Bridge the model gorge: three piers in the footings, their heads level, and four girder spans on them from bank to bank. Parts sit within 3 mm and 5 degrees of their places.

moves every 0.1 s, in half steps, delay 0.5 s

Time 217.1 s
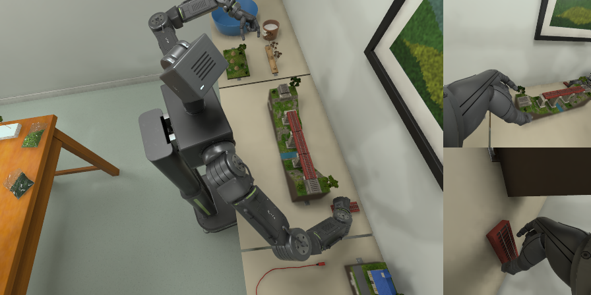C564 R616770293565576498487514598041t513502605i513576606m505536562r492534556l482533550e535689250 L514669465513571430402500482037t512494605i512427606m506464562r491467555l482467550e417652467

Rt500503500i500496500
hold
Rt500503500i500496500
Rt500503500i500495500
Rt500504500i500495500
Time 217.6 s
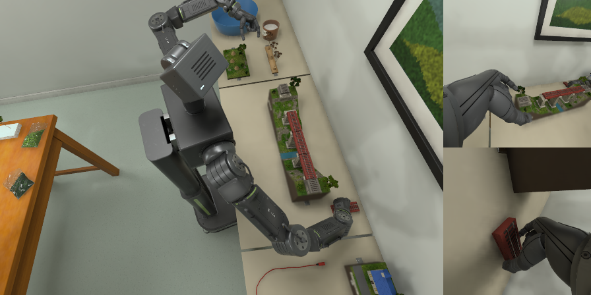C564 R617773293565576498487514598035t513506605i513571606m505536562r492534556l482533550e536693254 L514669465513571430402500482037t512494605i512427606m506464562r491467555l482467550e416652467

Rt500504500i500494500
R498488500i500496499
R498468500t500510499i501489498m500500498r500500498l500500498
R498440500t501517497i502484496m500500497e505450470
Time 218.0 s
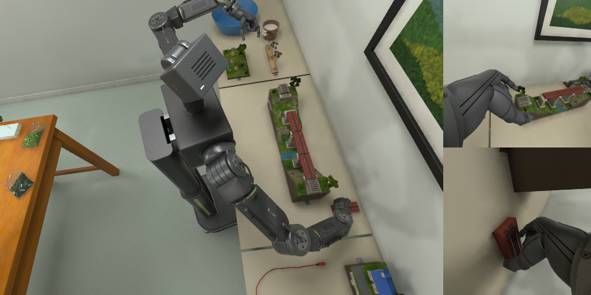C564 R618773293565576498487514598031t512509605i513568606m505536562r492534556l482533550e536693254 L514669465513571430402500482037t512494605i512427606m506464562r491467555l482467550e417652467

R498410500500496500500t501519497i502483496r500500497
R496388504500490502500t501520496i502481495m500500497l501500498
R496372510498484506500r500500498
R497368524498480508500m500500497r500500498l501500498
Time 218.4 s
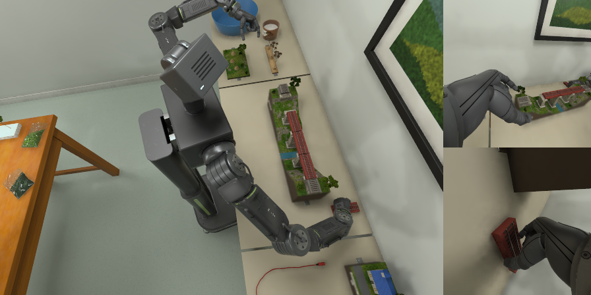C564 R618773293565576498487514598027t513511605i513564606m505536562r492534556l482533550e536693254 L514669465513571430402500482037t512494605i512427606m506464562r491467555l482467550e416652467

R497370544498478508500r500500498l500500498
R496382568498476508500e522456505
R495396590498472508500m500500498r499500498l500500498
R494412606498470508500
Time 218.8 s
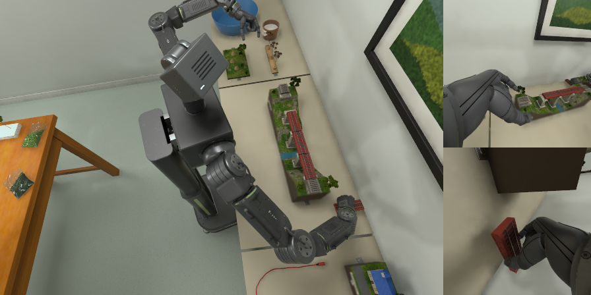C564 R618760293565576499485514598025t513512605i513563605m505537559r492534553l482533548e536683248 L514669465513571430402500482037t512494605i512427606m506464562r491467555l482467550e416651467

R492426616496470508500m500500498r500500498
R488436622496468508500
R486444625496466506500e554496568
R482450627498466504500m500501499r500501499l500501499e555492574
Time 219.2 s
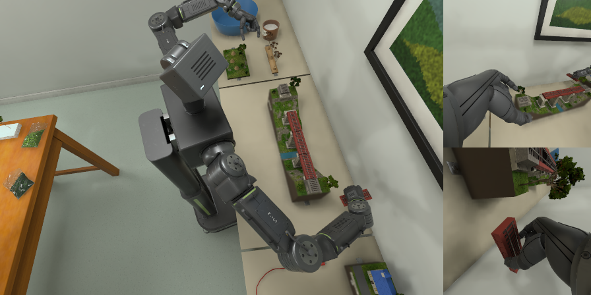C564 R617739300561579506473515595024t513512605i512563605m505537556r492534551l483533546e538673244 L514669465513571430402500482037t512494605i512427606m506464562r491467555l482467550e416651467

R478454629498464504500
R472458629498464504500
R466462629500462502500
R462466627500462502500
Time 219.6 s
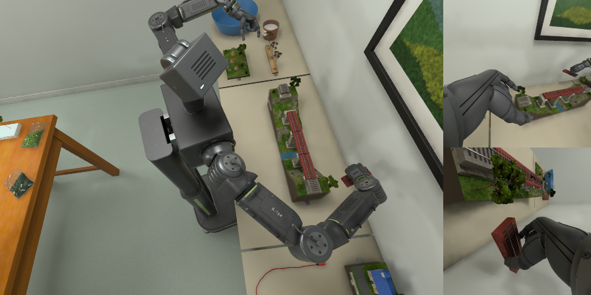C564 R616726319556582514456515588024t512512605i512563605m505537554r492534549l482533544e545671252 L514669465513571430402500482037t512494605i512427606m506464562r491467555l482467550e416651467

R456468626500462500500r499501499l500501500
R448470624502460500500e529492595
R440474620502460498500
R434478616502460498500
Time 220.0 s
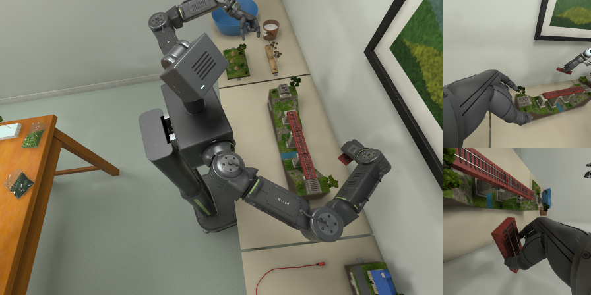C564 R614719339550583523440515579025t512512605i512563605m505538553r492535548l482534543e554670265 L514669465513571430402500482037t512494605i512427606m506464562r491467555l482467550e416652467

R428482612502460498500
R424482609504460498500
R418486607506460498500e503498590
R413488603508460500500
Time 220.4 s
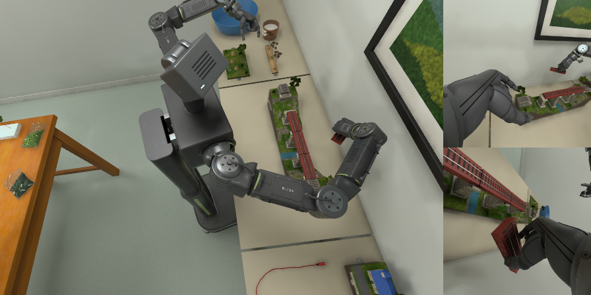C564 R607713361543584533424514563025t512512605i512563605m505538553r492535547l482534543e560670280 L514669465513571430402500482037t512494605i512427606m506464562r491467555l482467550e416651467

R409494601508462500500
R407500597508462500500
R403506595508462498500
R407522589508464498500e475516589
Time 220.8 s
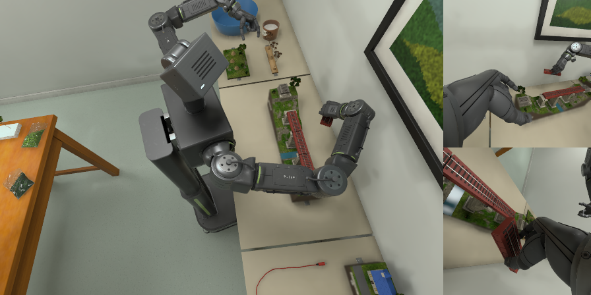C564 R596710382535583543411515543025t512512605i512563605m505538553r491535547l482535543e563669296 L514669465513571430402500482037t512494605i512427606m506464562r491467555l482467550e416651467

R411542583508466500500e469522587
R428568564508468500500e465532579
R453588542508472500500
R477590519508478500500
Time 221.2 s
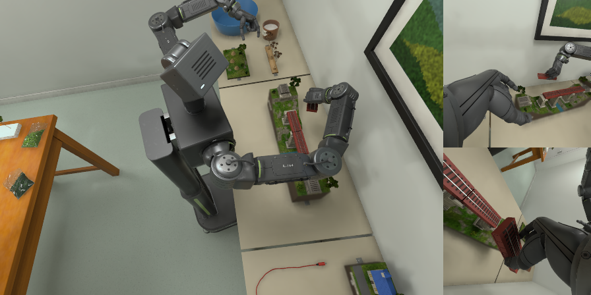C564 R580708403522581554403514519025t512512605i512563605m505538553r491535547l482535543e562670310 L514669465513571430402500482037t512494605i512427606m506464562r491467555l482467550e416652467

R490578504506484500500
R496554496504490500500
R498528494502494500500
hold
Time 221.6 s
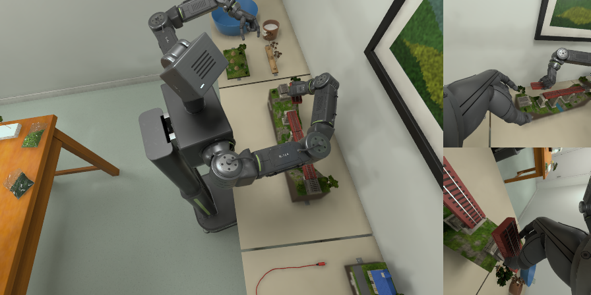C564 R564715419511579561401514499025t512512605i512563605m505538553r491535547l482535543e557673325 L514669465513571430402500482037t512494605i512427606m506464562r491467555l482467550e416652467

hold
hold
hold
hold
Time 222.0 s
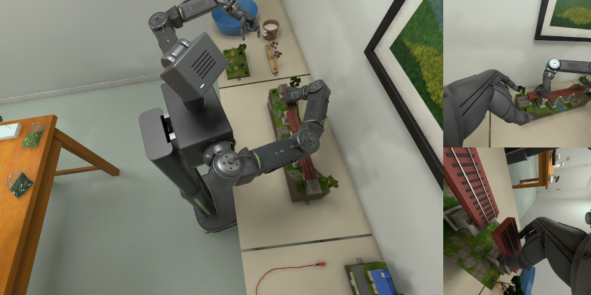C564 R562728422504576564402514489025t512512605i512563605m505538553r491535547l482535543e552680332 L514669465513571430402500482037t512494605i512427606m506464562r491467555l482467550e416651467

R500498496t500519496r500501500
R500498494
hold
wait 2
R498498496498502502500
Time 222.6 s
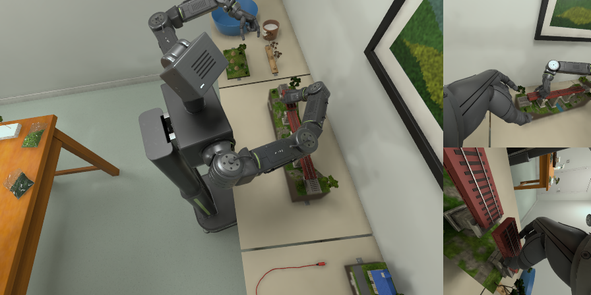C564 R561730421503576565402514488025t512512605i512563605m505538553r491536547l482535543e552681332 L514669465513571430402500482037t512494605i512427606m506464562r491467555l482467550e416651467

R498500496
R496502496496502504500
R496506496496502504500e496492512
R496510496496502504500e496492512
R498516496e496494510
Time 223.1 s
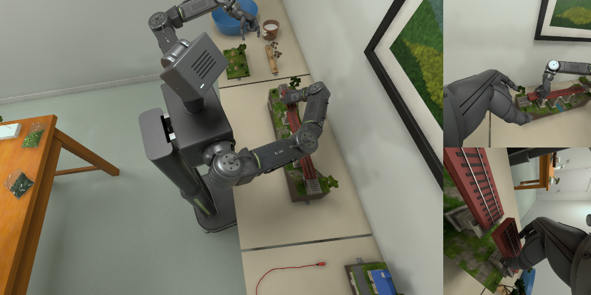C564 R562730421503576565402514488025t511512604i512563605m505538553r491536547l482535543e552681332 L514669465513571430402500482037t512494605i512427606m506464562r491467555l482467550e416651467

R498518494e496498510
R498518496e494498510
R498514496e494498510
R500510496e496498510
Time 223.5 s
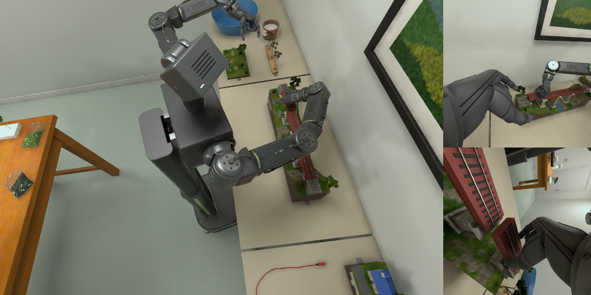C564 R561731421502578563401512489025t511512604i512563605m505538553r491536547l482535543e552681333 L514669465513571430402500482037t512494605i512427606m506464562r491467555l482467550e416651467

R498506496e496498508
hold
hold
hold
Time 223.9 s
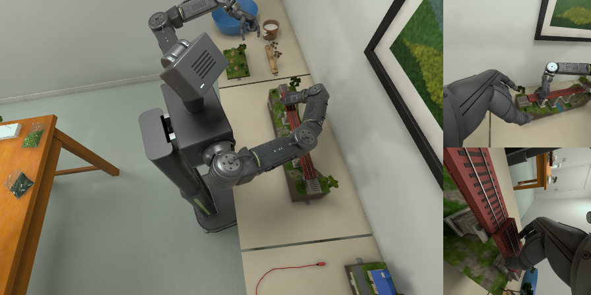C564 R561734421501578562401511489025t511512604i512563605m505538553r491536547l482535543e551680334 L514669465513571430402500482037t512494605i512427606m506464562r491467555l482467550e416651467

hold
R498500496t501510499i501490499
Rt501500500i500499500
Rt500499500i500501500
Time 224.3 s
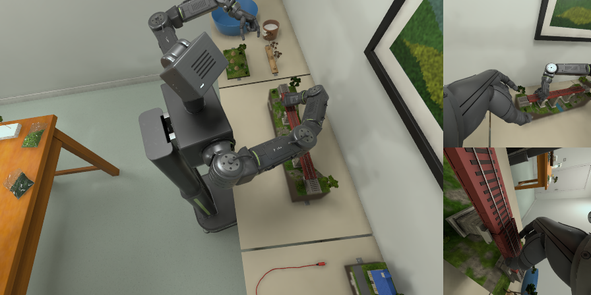C564 R561735421501578562401511489025t511512604i512563605m505538553r491536547l482535543e551680334 L514669465513571430402500482037t512494605i512427606m506464562r491467555l482467550e416651467

Rt500499500i500501500
Rt500498500i500502500
Rt500498500i500502500
Rt500493500i500508500m500499503r500498502l500500501
Rt501496500m500499506r500499503l500498504
Rm500499506r500499506l500499503
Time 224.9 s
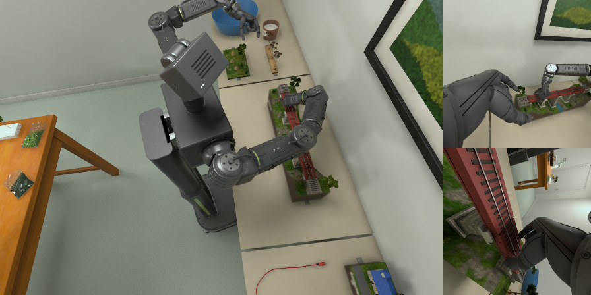C564 R561736421501578562401511489028t512510604i512564605m505538553r491536547l482535543e551680334 L514669465513571430402500482037t512494605i512427606m506464562r491467555l482467550e416651467

Rm500500505r500499505
R496490494t500495500i500506500m500500504r500499504l500500501
R492476486t500489500i500511500r500500502l500500501
R473460481t501487499i501513499l500500501
R449448476500498500500r500500501l501500501
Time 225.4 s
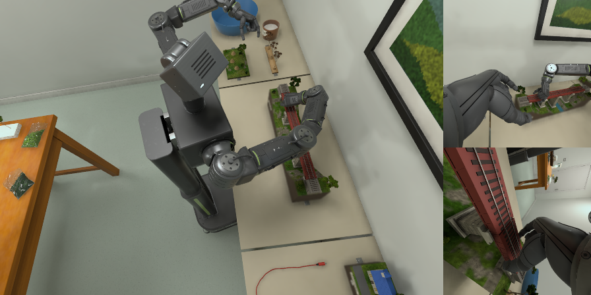C564 R561736421501578562401511489036t512505604i512572606m505536557r491535550l482533546e551680334 L514669465513571430402500482037t512494605i512427606m506464562r491467555l482467550e416651467

R419448479t500496499l501500501e528482447
R395454483l500500501e523482455
R382464488502500502500l500500501e517486469
R378472492l500500501e509488482
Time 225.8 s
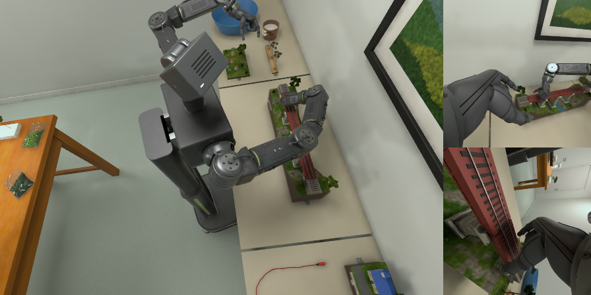C564 R561735420502578562401511489045t512500605i512579606m505536562r491534554l481533547e552680333 L514669465513571430402500482037t512494605i512427606m506464562r491467555l482467550e416651467

R388476494e506488494
R406478493500500502500
R434480492l500500501
R464488493
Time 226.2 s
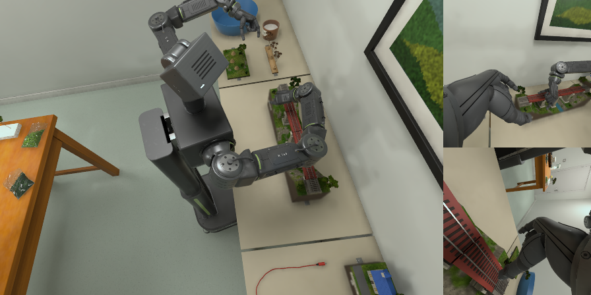C564 R547726417502578562401511489058t513491604i513587604m505536562r491534555l482533548e557677324 L514669465513571430402500482037t512494605i512427606m506464562r491467555l482467550e416651467

hold
Rl501499500
hold
hold
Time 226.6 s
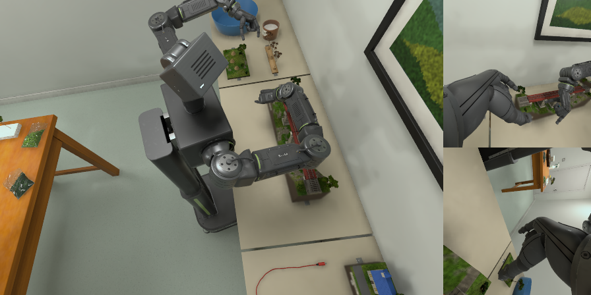C564 R529722417502578562401511489058t512491603i513587604m505536562r491534555l482533549e559674321 L514669465513571430402500482037t512494605i512427606m506464562r491467555l482467550e416651467

hold
hold
R498498498
hold
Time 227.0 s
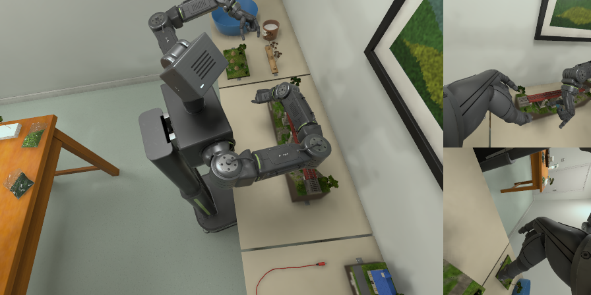C564 R527721416501578562401511489058t512491603i513587604m505536562r491534555l482533550e559673321 L514669465513571430402500482037t512494605i512427606m506464562r491467555l482467550e416652467

hold
hold
hold
hold
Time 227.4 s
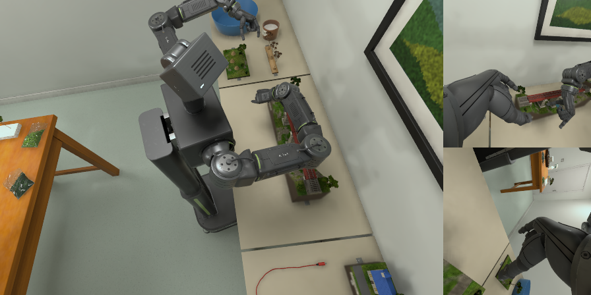C564 R527721416501578562401510489058t512491603i513587604m505536562r492534555l482532550e559674321 L514669465513571430402500482037t512494605i512427606m506464562r491467555l482467550e416652467

hold
hold
hold
hold
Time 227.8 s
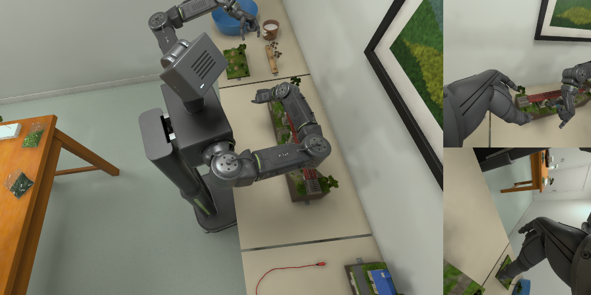C564 R527721416501578562401510489058t512491603i513587604m505536562r492534555l482532550e559674321 L514669465513571430402500482037t512494605i512427606m506464562r491467555l482467550e416652467

done
